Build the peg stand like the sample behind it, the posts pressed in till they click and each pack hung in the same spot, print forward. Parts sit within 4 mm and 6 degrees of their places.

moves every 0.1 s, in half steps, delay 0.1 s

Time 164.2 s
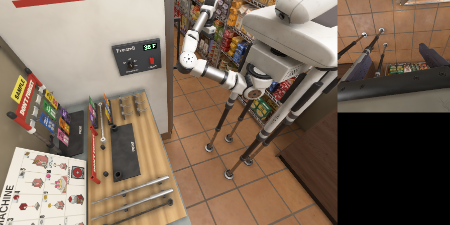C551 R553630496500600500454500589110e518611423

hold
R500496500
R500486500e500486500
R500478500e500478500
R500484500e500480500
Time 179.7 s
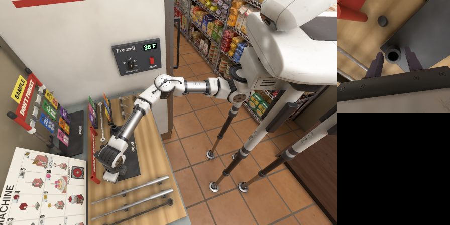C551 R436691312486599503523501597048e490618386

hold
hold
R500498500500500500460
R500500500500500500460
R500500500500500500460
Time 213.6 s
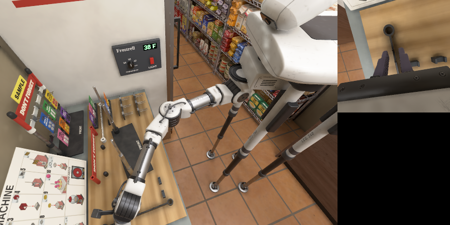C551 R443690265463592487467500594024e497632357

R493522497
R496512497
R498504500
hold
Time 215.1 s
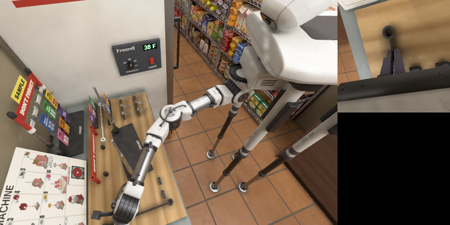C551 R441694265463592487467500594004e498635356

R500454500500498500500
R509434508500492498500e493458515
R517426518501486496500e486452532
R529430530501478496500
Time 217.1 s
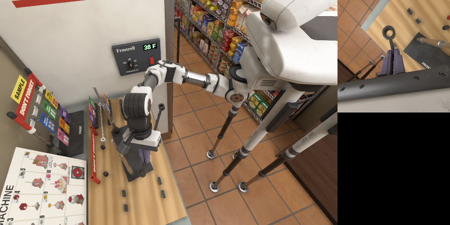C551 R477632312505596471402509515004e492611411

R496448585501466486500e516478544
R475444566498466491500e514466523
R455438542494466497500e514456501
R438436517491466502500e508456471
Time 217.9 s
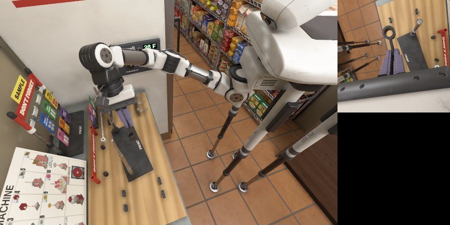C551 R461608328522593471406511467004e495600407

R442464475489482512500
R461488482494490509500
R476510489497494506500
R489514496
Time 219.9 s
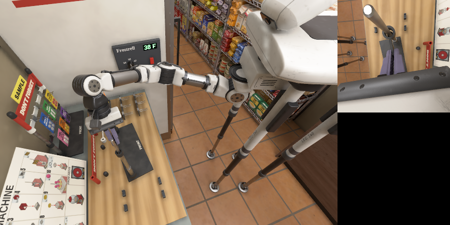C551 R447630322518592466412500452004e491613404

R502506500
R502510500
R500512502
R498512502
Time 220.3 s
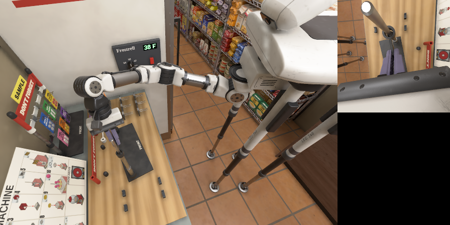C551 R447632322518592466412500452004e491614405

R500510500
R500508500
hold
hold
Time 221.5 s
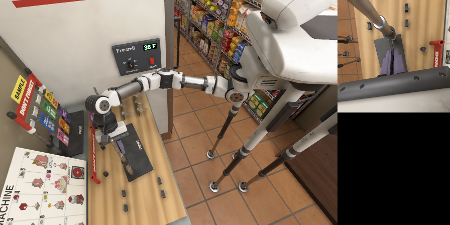C551 R447656322518592466412500452004e490627411

R500554500e500528508
R500534500
R500524502
R498510500
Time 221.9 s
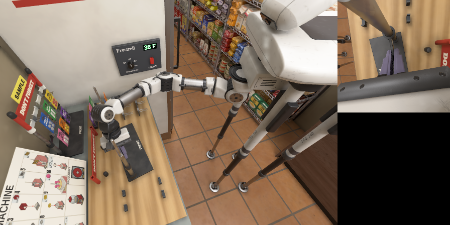C551 R447665322519592466412500452004e490632412

R500504500
hold
hold
R500502500502500500518
hold
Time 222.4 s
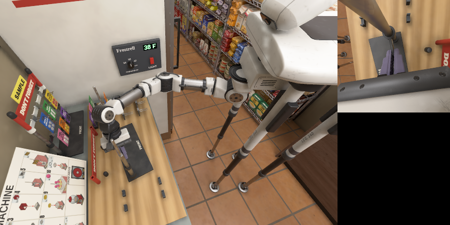C551 R447665322519592465412500452004e490632412

hold
hold
hold
hold
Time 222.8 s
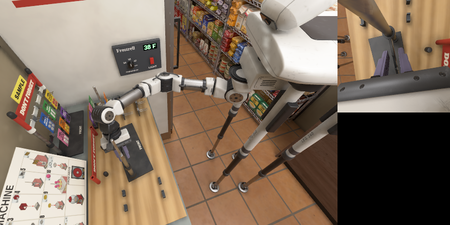C551 R447666322518592466412500452022e490632412

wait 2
R500476500
R500452500
R497426504
R494412509e502450490
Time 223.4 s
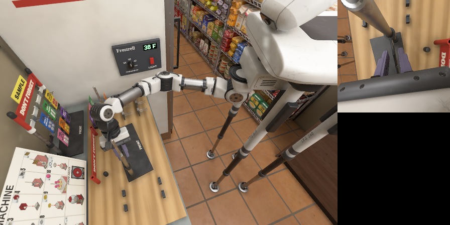C551 R447661322518592466412500452022e490630411

R493400513e504440489
R493398515e505440485
R493400515e506444481
R491408515e508446479
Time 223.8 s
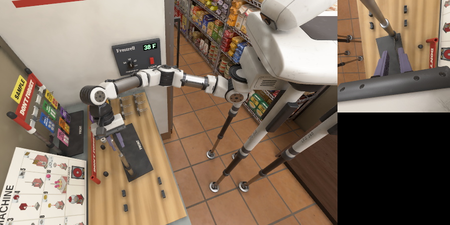C551 R446640325518592466412500452022e490618408

R494426511e508458479
R497448507e505470483
R497474504e504484491
hold
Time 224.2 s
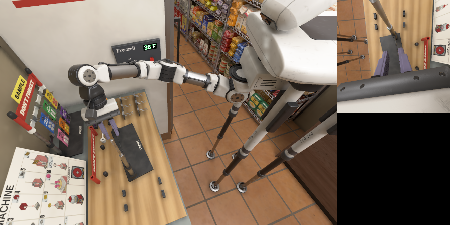C551 R444624328518592466412500452022e492609404

hold
hold
B501500500
B508500500
R500500500 B522499500
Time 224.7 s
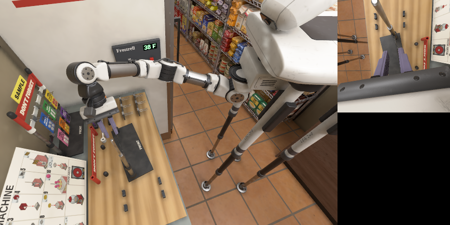C551 R444623328518592466412500452022e492608404

B538498501
B550498501
B557498501
B557498500
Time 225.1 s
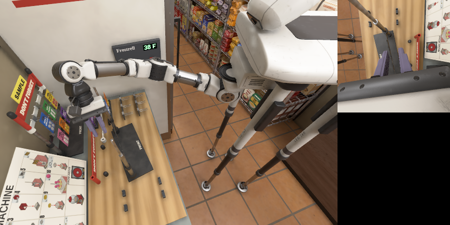C551 R427623329518592466412500452022e472608406

B552498500
B542499501
B528499501
B512499500
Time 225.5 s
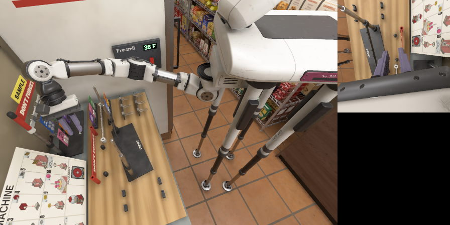C551 R407623331519592466412500452022e455608407

hold
hold
hold
hold
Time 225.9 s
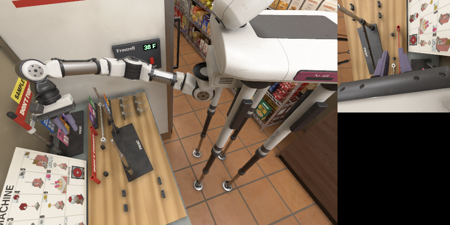C551 R405623331518592466412500452022e452608407

hold
hold
hold
hold
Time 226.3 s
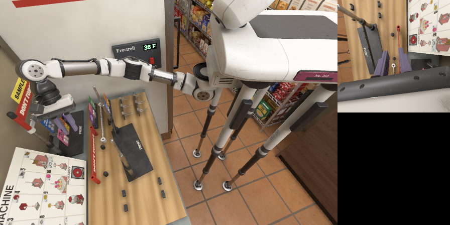C551 R405623331518592467412500452022e453608407

R497518518502502498497
R495536536507506497500
R491556555511508496500
R490570569513510496500
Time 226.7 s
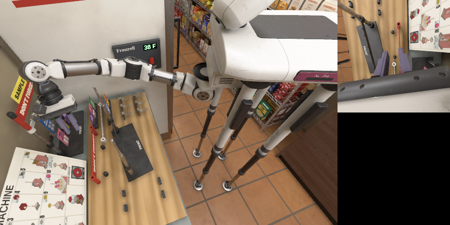C551 R405627335519593468411502454022e452610410

R489578577513510496500e506530562
R489580579513510496500e510510561
R491580578513508496500e513512558
R491582578511508498500e512524555
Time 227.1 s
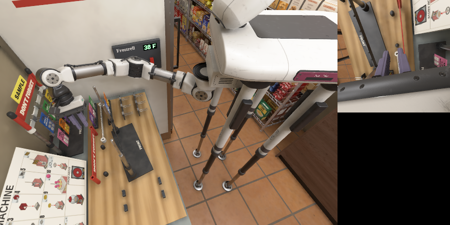C551 R402643350519595476408508461019e454616423

R489584575508504500500e514536554
R490584571504502501500e518540554
R489584565499502506500
R487580555496502511500
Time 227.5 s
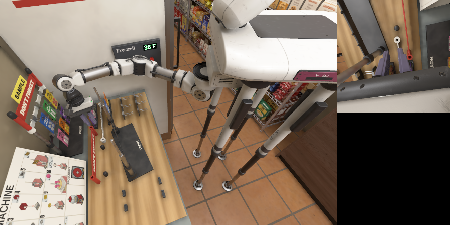C551 R400661366519596480407511465019e457623435

R488566538495502513500
R491548523495502513500
R494526511496500509500
hold
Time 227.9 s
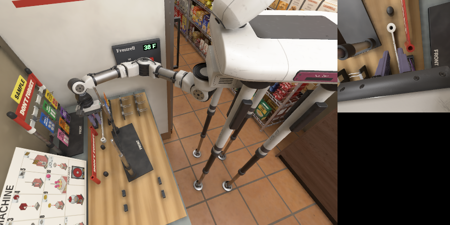C551 R398675375510597477406501466019e461632445

hold
hold
R503518494500502500505e502502502
R504538491e500514500
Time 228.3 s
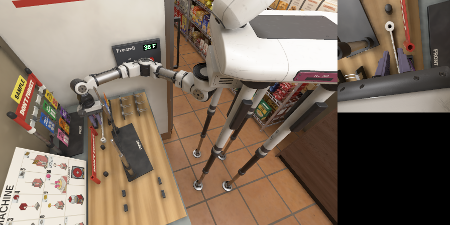C551 R398676375508597476406499466019e462633446

R504554489e498522498
R505556487500502500500
R507550487
R504540489
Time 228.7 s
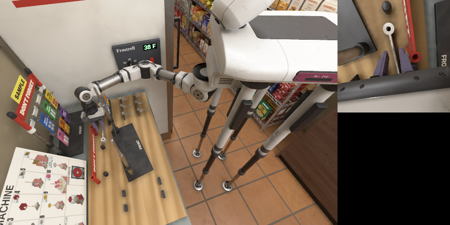C551 R399689372508597476406500467024e462639446

R503532493
R503526494
R503514496
R500504498
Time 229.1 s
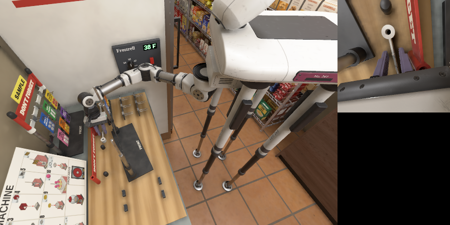C551 R400694371508597476406500467024e462642445

hold
R500500500500500500476
hold
hold
hold
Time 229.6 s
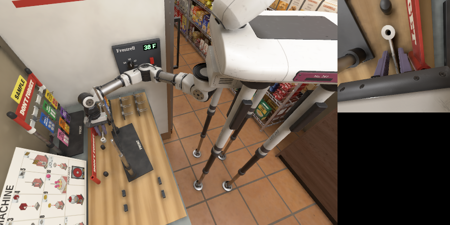C551 R400694371508597476406500467007e462642445

hold
hold
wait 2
R498476500
R498448500e494470497
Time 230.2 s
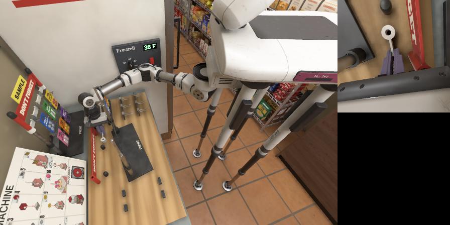C551 R400694371508597476406500467004e462642445

R500420500e496454499
R502402500e494446497
R500392500500500498500
R500390498
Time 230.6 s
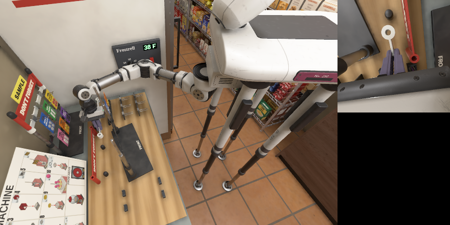C551 R399679371508597476406499467004e461634445

R499388494498500491500e490444476
R498386491492500486500e488444467
R501388486493498484500e488446459
R508392479493498484500e486452455
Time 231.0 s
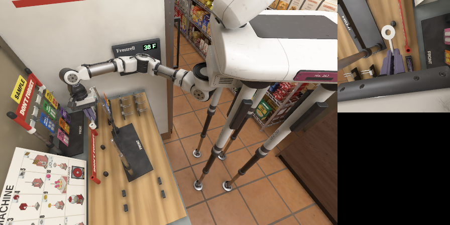C551 R399652370515595472406505467004e459619438

R516394469496498489500e492436456
R524400460499496494500e504424460
R536410450504496501500
R544424439507494507500
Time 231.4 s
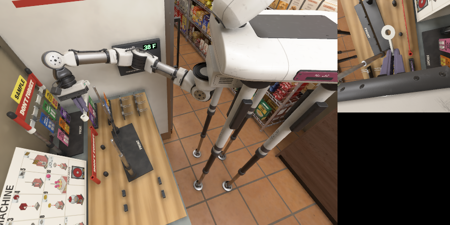C551 R403630363522593471407511465004e458606429

R552440433509494514500
R559452428513494519500
R563460427512492521500
R566462425512492521500
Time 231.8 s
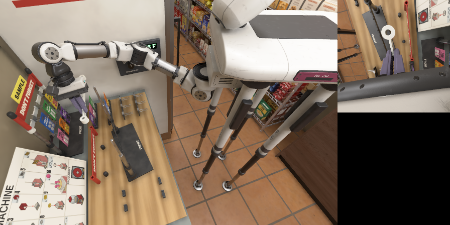C551 R415617348513597479408504461004e460597423

R569462430509492516500
R573460431506492511500e511460463
R576456435501494504500e513464466
R579452440496494499500e510472467
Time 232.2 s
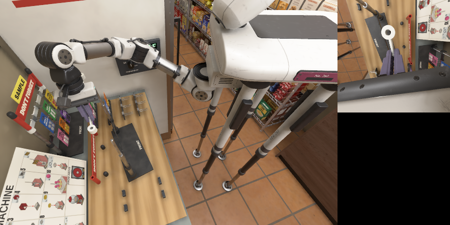C551 R430609333503599485410496456004e462588415

R572454453491494492500e505484474
R560462465490494488500e503492484
R541486477492496488500
R523508488494498491500
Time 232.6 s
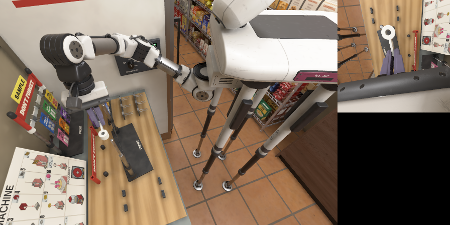C551 R444601324508598481412498453004e463586412

R509510496
R502504500
hold
hold
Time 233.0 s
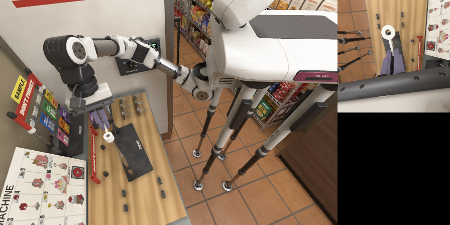C551 R447602322512597478412500452004e462588412

R500500502
R500504502
R502508502
R502510502502500502500
R502510502
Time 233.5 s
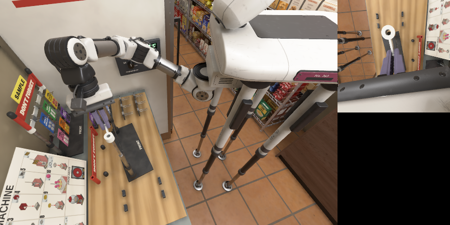C551 R447603323512597478412500452004e462588413

R502510500
R500508500
R500508500
R500510500
